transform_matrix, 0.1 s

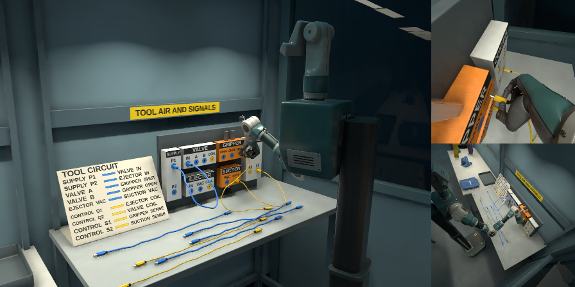R 585 -457 215, 55 13 -83, -30 -89 -34, 1, tips 18 35 106, 18 57 108, 7 45 63, -10 43 56, -22 41 51. Base. Camera -340 1050 661, 58 -79 -21, -81 -59 1
matrix: 0.779 -0.305 0.548 0.585 -0.437 -0.890 0.126 -0.457 0.449 -0.338 -0.827 0.215; gripper: 0.001; thumb: 0.018 0.035 0.106; index: 0.018 0.057 0.108; middle: 0.007 0.045 0.063; ring: -0.010 0.043 0.056; little: -0.022 0.041 0.051
base: 0.000 0.000 0.000

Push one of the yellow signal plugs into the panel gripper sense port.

matrix: 0.779 -0.304 0.549 0.588 -0.436 -0.891 0.126 -0.460 0.451 -0.338 -0.826 0.220; gripper: 0.000; thumb: 0.020 0.053 0.094; index: 0.023 0.038 0.094; little: -0.021 0.041 0.051
